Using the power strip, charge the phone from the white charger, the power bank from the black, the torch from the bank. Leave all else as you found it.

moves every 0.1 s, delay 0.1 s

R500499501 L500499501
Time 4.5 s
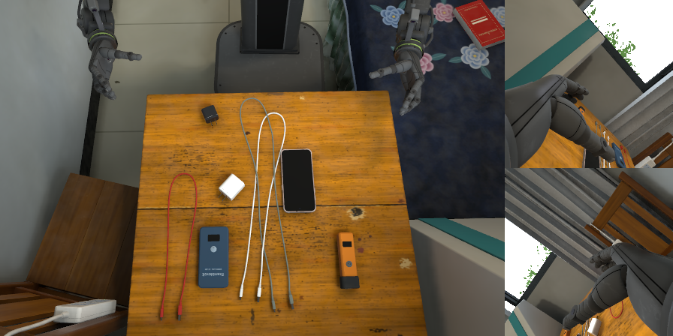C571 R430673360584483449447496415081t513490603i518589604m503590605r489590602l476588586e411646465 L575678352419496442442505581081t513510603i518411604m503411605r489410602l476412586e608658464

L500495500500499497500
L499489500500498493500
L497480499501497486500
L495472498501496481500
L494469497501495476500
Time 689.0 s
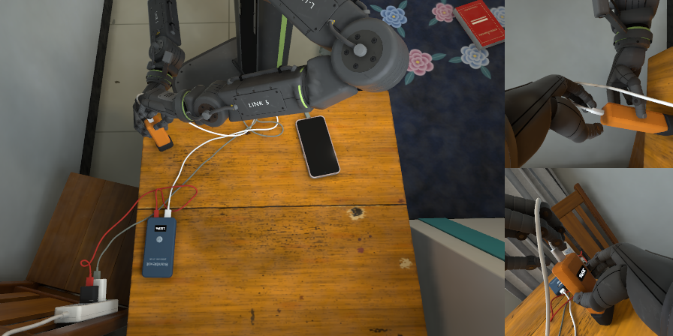C571 R442705341540520411409497458028t513519604i520560605m505559606r491536548l481535543e435699464 L444688339445580475570527434025t513479604i520443605m505440605r491466554l482467549e543616328

Rt501521494i499489497m500490496 L499499502m500500501r500500501l500500501
Rt500516496i499492498m500493497
Rt499512497i499493498m500494498 Lm500501500
Rt499509498i499495499m500495499 L499498502m500502500
Rt499512498i499493499m500494499
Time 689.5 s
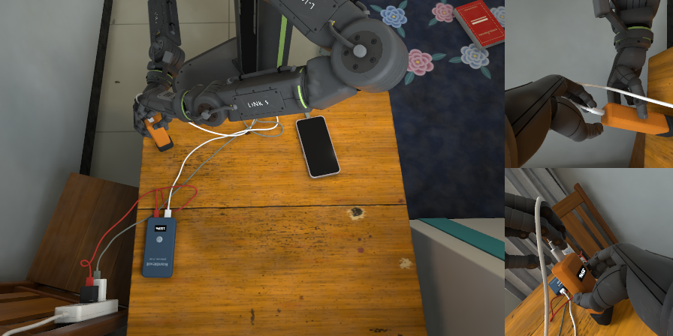C571 R442705341540520411409497458029t513518604i521560605m505560606r492536547l481535543e435699464 L443688339445580475570527434024t513478605i520443605m505441605r491466555l482467550e543616328

Rt500521495i499489498m500490497r500499501l501499501 L501497503m501502500
Rt502532488i498483495m499484493 L504494505
Rt502533488 L508491506
Rt502530489i498484495m499485494r500501499 L510489507
Rt501528490i498485496m500486495l500501499 L512489506
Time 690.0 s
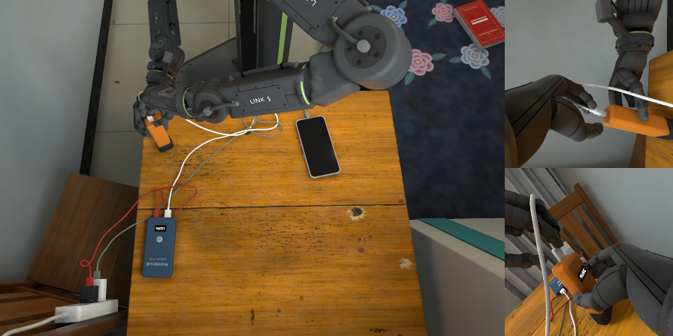C571 R442705341540520411409497458028t513518605i521559605m505559606r492536548l482534544e435699464 L445686340445580475570527434022t513478605i520443605m506444605r491466555l482467550e544615329

Rt501526492i498487497m500488496 L516490506
Rt501521494i498490498m500490497 L520491506m499499500
Rt501517496i498492498m500492497 L522491506500500501500
Rt501513497i498494499m500494498 L523492504
Rt501511498i499497499m499495498 L524495500
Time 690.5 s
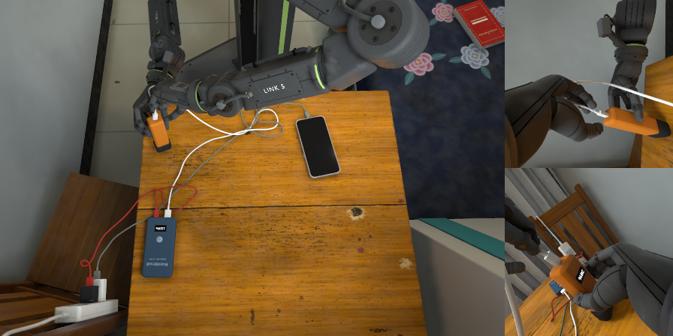C571 R442704341541520411409497458029t512517605i521558605m506559606r492537547l482535543e435699464 L451683342445580474570527434023t513478605i520443605m505443606r491466555l482467550e548608334

Rt501510498m499496499 L526497496
R499501500t501517496i499496499m499493498r500499501l500500501 L527499494m500501498
Rt502526493i499493499m499489497 L523499494m500502498
Rt504538486i498488497m499483494 L515499497
Rt505542482i498486495m498480492 Lm500505497
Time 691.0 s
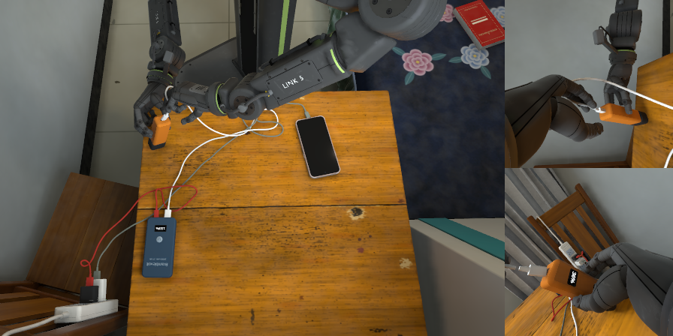C571 R443704341541520411409497458030t512515605i520556605m506560606r492536548l481535543e435699464 L461683340445579474570527434025t513478605i520443605m505439607r491466555l482467550e551600340

Rt505540485i498488496m498482493r500500499 Lm500506497
Rt506536487i499490497m499483494 Lm500507496
Rt506532490i499492498m500486495r500501499l500500499 Lm500508496
Rt506525494i500496499m499489497
Rm498489496 Lm500507497
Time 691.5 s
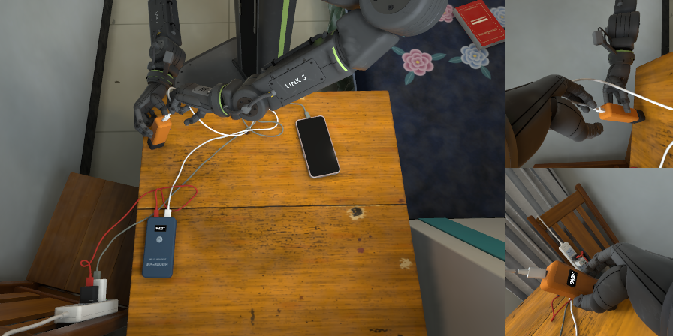C571 R443704341541520411409496458030t511515605i520556605m507560606r492536547l481535543e435699464 L462683339445580474570527434024t513478605i520443605m505442605r491466555l482467550e551599340

Rt505522495i499497499m498490497
Rt504516497i499500500m499493498 L499498503
Rt504514498i500501500m499494499 L495498504m500506498
Rt504518497i500499500m499493498 L492498505
Rt504526494i500495499m499490497 L489498506
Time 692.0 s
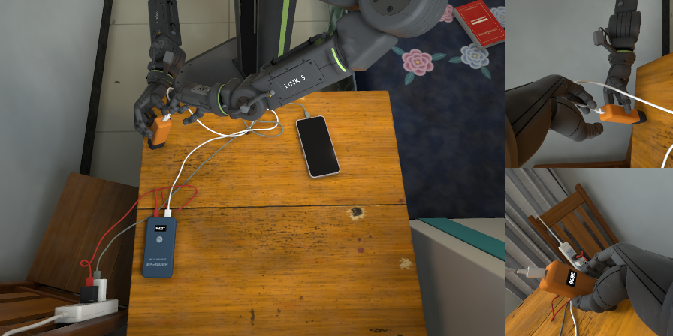C571 R443704341541520411409496458032t512514605i520557605m506560606r492536547l481535543e435699464 L461683340445580474570527434022t513478605i520443605m505445604r491466555l482467550e551599340

Rt505531491i499492498m499487495 L488498507
Rt504527492i499493498 L487498507m501502499
Rt504524493i499494498m499488495 L487498506
Rt504522494i499495498m499489496 L487499505m501500500
Rt504520495m499488496 L488499505m500499501
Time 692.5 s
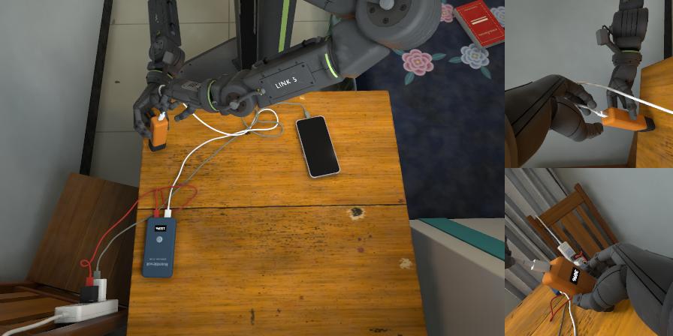C571 R442705341540520411409497458030t513517605i520558605m506561606r492536547l481535543e435699464 L456682342445580474570527434021t513478605i520443605m506448603r491466555l482467550e550603338

Rt504524493i499491498m499486495 L490500504m500497501
Rt503529490i499489497m499483494 L492501504m500497501
Rt503531489i499487497m499482493 Lm500497501
Rt503533488 Lm499497502
Ri499486496m500481493 Lm499497502
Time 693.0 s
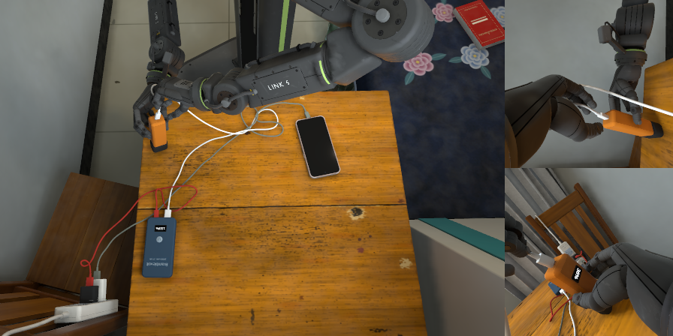C571 R442705341540520411409497458029t514518605i520558605m504561606r492536547l481535543e435699464 L452682343445579474570527434022t513478605i520443605m506445604r491466555l482467550e550607336

Rt503531488i499487496m501482493
Rt502528490i499488497m501484494 L500499501
Rt501524493i499490498m500486495 Lm500499500
Rt500521494i499492498m499487496
Rt499519495i499493498m499489496
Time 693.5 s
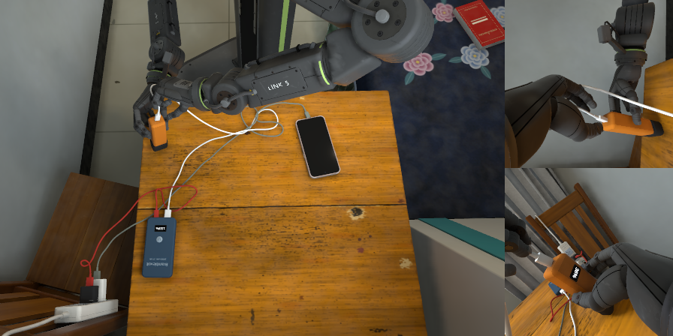C571 R442705341540520411409497458029t515518605i520559605m505561606r492536547l481535543e435699464 L452682343445579475570527434023t513478605i520443605m505443606r491466555l482467550e549607335

Rt499518496 Lt500498500i500502500m501503499
R500500501500500498500t498517496i500494499 L498500500t500496499i500501500l501500500
R500500500501500497500t499523493i500491498m500487495 L496502498t501490498i499504499m500506498r500500499l501500499
R500501500502500496500t500530490i499488497m500484494 L494503497t500499500i500501500m500501500r500501500l501500500
R500501500502500495500t501532489i499487497m500483494 L493504496t500494499i500504499m500503499r500500499l500500499
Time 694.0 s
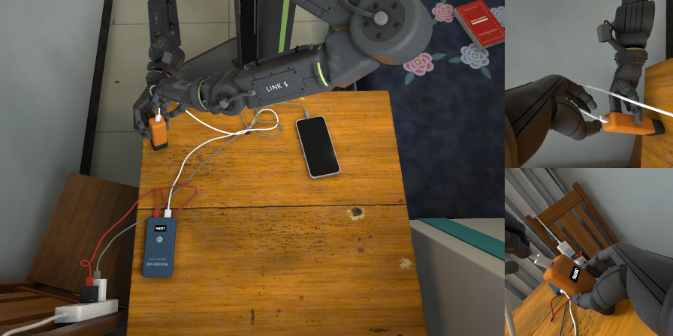C571 R442705341541520411409499458030t514517605i520558605m504561606r492536547l481535543e435699464 L452683342445579475570527434016t513474604i520445605m506446605r491466555l482467550e549608335

R500501500502500495500t502533488m500482493 L492504496500499500500t499503501i500500501m500499501r500500501l500500501
R500501500502500495500t502532488 L492504496t500497500i500501500m500502500r500500501l500501500
R500501500502500495500t501529490i498489497m500484494 L493503496t500504501i500499501m500499501l500500501
R500501500502500495500t501525492i498491497m500486495 L493503496500499501500
R500501500503500495500t500521494i499493498m500488496 L492503496
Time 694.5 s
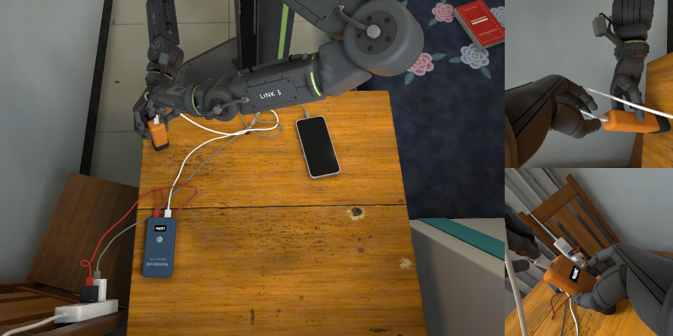C571 R442706341542519411409507458029t513518605i520558605m504561606r492536547l481535543e434699463 L448685340445580474570528435013t513473604i520447606m506448605r491466556l482467550e547611332

R500501500503500495500t500517496i500494499m500490497 L492503496
R500501499502500495500t499516496i500495499 L492504495
R500502499502500495500 L493504495499499500500
Rt499518495i499493498m500488496 L495502497
Rt500525492i499489497m500485494
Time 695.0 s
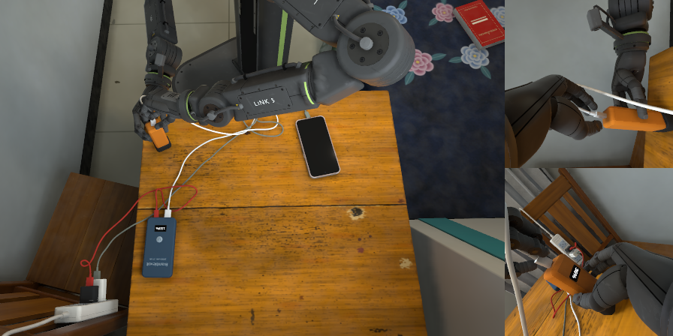C571 R442706340543519412410515459030t514518605i521559605m504561606r492536547l481535543e432699462 L445686338445579474571528435016t513475604i520447606m506447605r491466556l482467550e545614330

Rt501531489i498486496m500482493
Rt501535486i498484495m500480492 L500500501
Rt501536485
Rt501535486
Rt501532488i498486496m500481493
Rt500526491i498489497m500485494 Lt500499500i500502500m500501500
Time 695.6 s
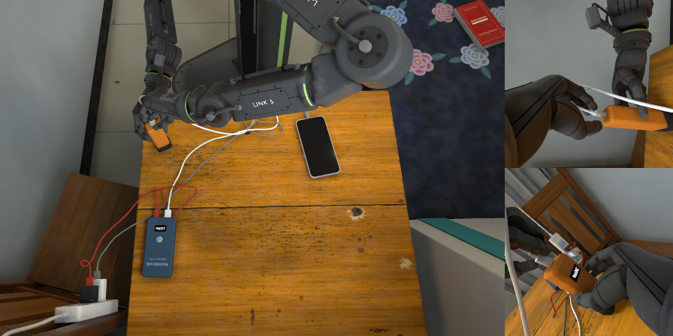C571 R442706340544519412410516459029t514518605i521558605m505561606r492536547l481535543e432699462 L445687338445579473571528435016t513475604i520447606m506447605r491466556l482467550e545615330

Rt499522494i498492498m500487496 Lt500493499i500505499m500503499r500500499l500500499
Rt498518496i499494499m500489497 Lt500498500i500503500m500502500r500500499
Rt498516496i499494499m500490497 Lt500496499i500503499m500502499
Rt497514496i499495499m500491497 Lt501490497i499506498m499506498r500500498l501500499
Rt497514497m500490497 L500499502t500500501i500499500m500501500r500500501l501500500
Rt498520495i499492498m499487496 Lr500500501
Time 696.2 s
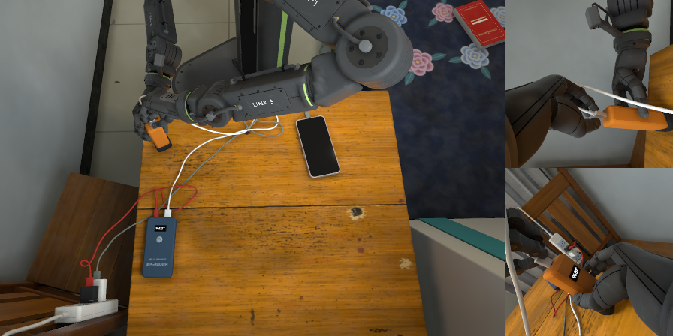C571 R442706340544519412410516459030t514518605i521559605m505561606r492536547l481535543e432699462 L445687338445579473571528435008t513470604i520451605m506450605r491466555l482467550e545616330

Rt500530490i498487497m499483494l501500501 Lt499505501l500500501
Rt501536486i498484496m499480492
Rt501535486 L500500501t500501500
Rt501533487i498486495m500481492 Li500501500
Rt501529490i498488496m500484494l500500499
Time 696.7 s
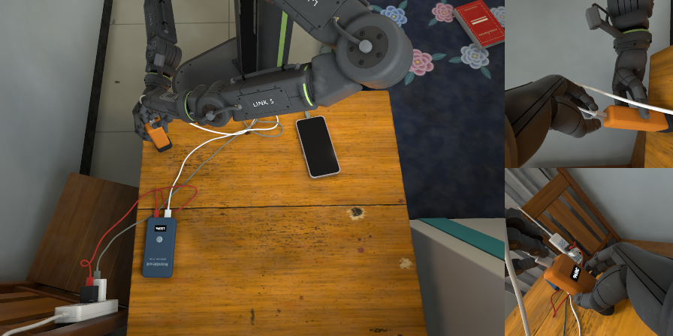C571 R442706340544519412410516459028t513518605i521558605m505561606r492537547l482535543e432699462 L445687338445579473571528435010t512472604i520449605m506450605r492466555l482467550e545616330

Rt500523493i499491497m500487495 Lt500497500i500502500m500502500
Rt499517496i499494499m500490497 Lt500494500i500505500m500505500
Rt498514497i499495499m500491497 Li500506500
Rt498513497i499496499 Lt500495500i500501500m500505500
Rt498513497 Lm500505500
Rt499518495i499493498m500489496l500500501 Lt500500499m500505500
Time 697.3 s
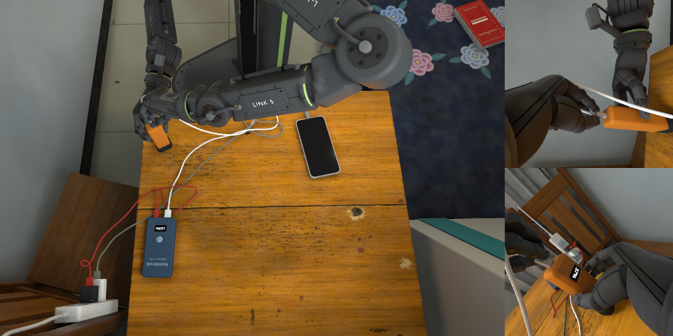C571 R442706340544519412410516459030t513517605i520559605m505561606r492536547l482535542e432699462 L444687338445579473571528435001t512467605i520453606m506455605r492466555l482467550e545616330

Rt500527491i499489497m500485494 Lm500505500
Rt501534487i498485496m499481492 Lt501492497i499506498m499502498
Rt502537485i498484496m499480492 Lt501485495i498509497m499504496r500500498l500500498
Rt502536485i498484495
Rt502534486i498485495 Lm500504498r500500497l501500498
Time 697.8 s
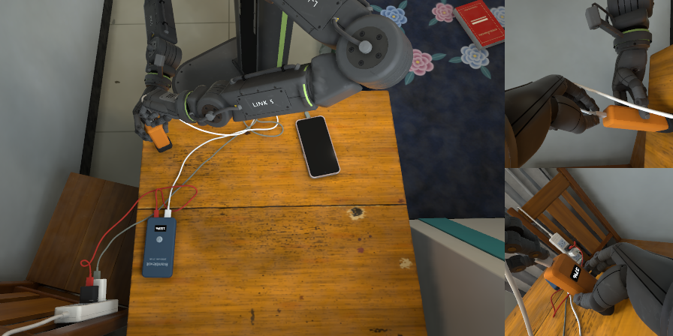C571 R442706340544519412410516459028t513518605i520558605m505561606r492537547l481535543e432699462 L444687338445579473571528435000t513466604i520453606m505459604r492466555l482467550e545616330

Rt501528491i498489497m500484495l500500499 Lt501486495l501500498
Rt500522494i498492498m500487496 L499499501501500499500r500500498
Rt499517496i499494499m499489497 L499499501501500498500r500500498l500500498
Rt499513497i499496499m499491497 L499500501502500496500t501486495r500500498l500500498
Rt499510498i500497500m499493498 L499500500502500495500t501485494i498509497m499505497r500500498
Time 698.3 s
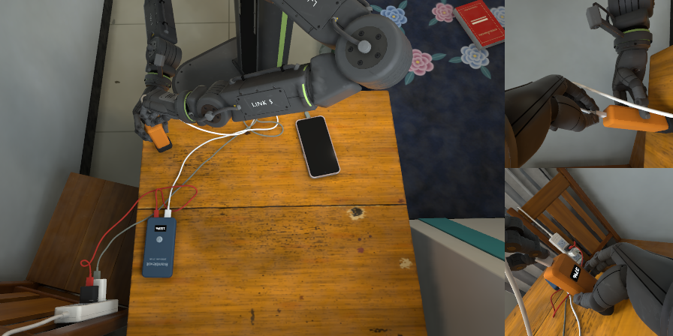C571 R442706340544519412410516459029t513518605i520559605m506561606r492537547l481535542e432699462 L444687338446580474571528436000t513464604i520452606m506459605r492466551l482467547e544615329

Rt499512497i500496499m500491497 L499500500502500495500r500500498l500499498
Rt500519495i499493498m500488496l501500501 L498500500502500494500r500499498
Rt501528491i498488497m500484494 L498501500502500494500t502483493i498511496m499506497
Rt502534487i498485496m499481492 L498501500502500494500t502481492i498512495m498507496r500499499l500499499
Rt503536485i498484495m499480491 L498501500502500494500t502479491i498513495m498508496r500499499
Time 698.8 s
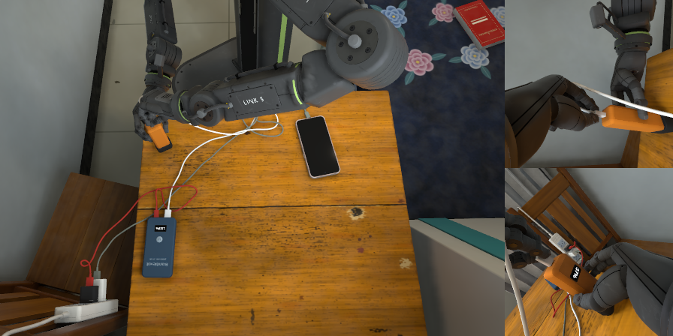C571 R442706340544519412410516459029t513518605i520559605m505561606r492537547l482535543e432699462 L444687338452584476573524436000t513464604i520452606m506459604r492466548l482466544e540610327

Rt503535486m499480492 L498501500502500495500l500499499
Rt503533488i498486496m499481493 L498501500502500495500m501507496r500499499
Rt502529490i498488497m500484494 L498501500501500496500
Rt501523493i498491498m500487495 L498502500501500496500
Rt500517496i499494499m500490497l500500499
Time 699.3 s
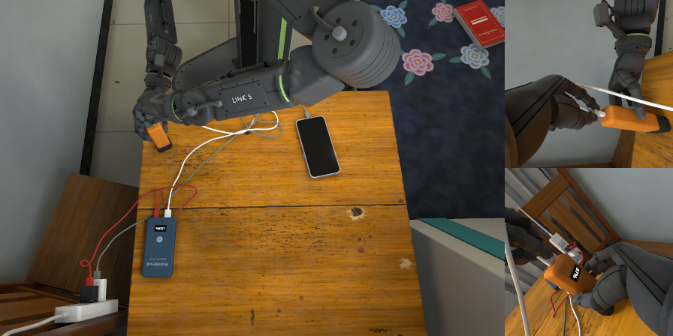C571 R442706340544519412410516459028t512518605i521558605m504561606r492537547l482535543e432699462 L444687337458588478575521437000t512461604i522452606m502462603r492465547l482465543e535605325

Rt500513497i499496499m499491497 L499502501
Rt500511498i499496499m500492498
hold
Rt501518496i499493499m500489497l500500501
Rt502528491i499488497m499484494r500499501
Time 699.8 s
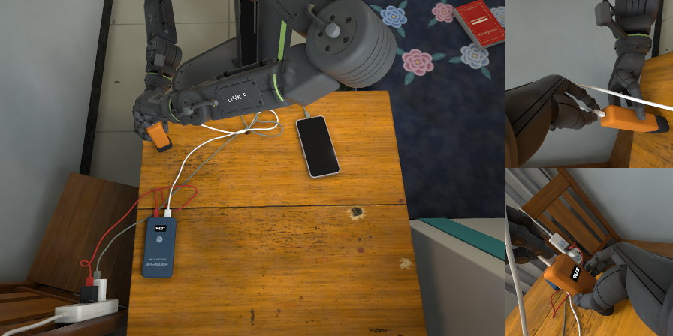C571 R442706340544519412410516459030t513518605i520559605m505561606r492537547l482535542e432699462 L443687337460589479575519437000t512461604i522452606m503462603r492465547l482465543e533604324

Rt503532488i498485496m499481493
Rt502530489i498486496m499482493 L500502500500500500500
Rt502529490i498487496m499483493r499500499 L500502500501499501500
Rt502527491i499488497m499484494
Rt502523493i499490497m500486495r500501499 L500502500501499502500
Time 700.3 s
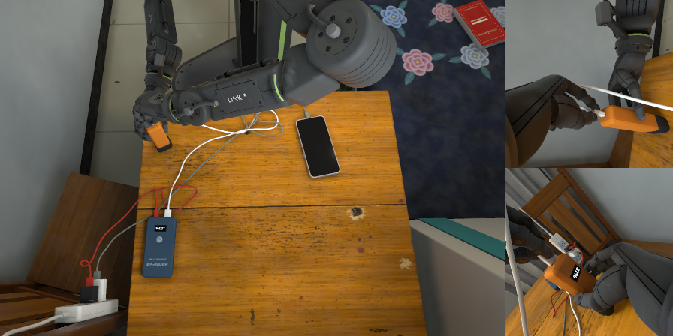C571 R442706340544519412410515459029t512518605i520559605m505561606r491536547l481535543e432699462 L443687337460589480576520438000t512461604i522452606m503462603r492465547l482465543e533604324

Rt502520494i499492498m500488496 L500503500502499502500
Rt501517496i499494499m500489497 L501503501502498503500
Rt501515496m500490497 L501503501502498503500
L501503500502498503500
Rt501517496m499489496 L500503500502498502500
